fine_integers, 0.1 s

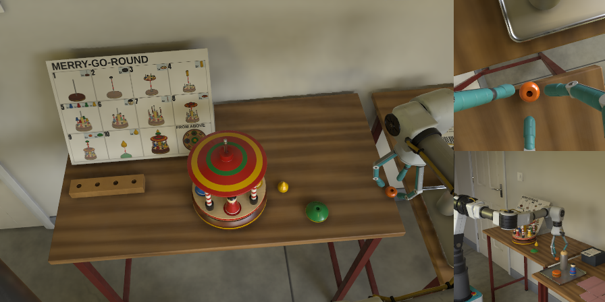R 431 -635 43, 0 0 -100, -61 79 0, 44, tips 0 -28 199, 24 14 200, -25 14 200. Base. Camera -40 -152 979, 58 -7 -81, -18 -98 -4
43110,-63520,4254,10211,-29704,-32,4351,0,-2788,19943,2391,1414,19962,-2492,1446,19982,0,0,0

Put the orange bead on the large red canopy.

43057,-63550,3776,10211,-29705,-29,4357,0,-2802,19885,2341,1416,19904,-2488,1434,19987,-6,1,-1
